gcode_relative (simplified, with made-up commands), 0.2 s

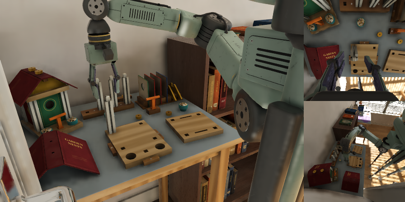R 641 216 173, 0 0 -100, 0 -100 0, 56. Base. Camera -29 385 432, 82 -40 -41, -46 -89 -4

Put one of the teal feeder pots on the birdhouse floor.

G91 G1 X35.5 Y-8.5 Z-7.1
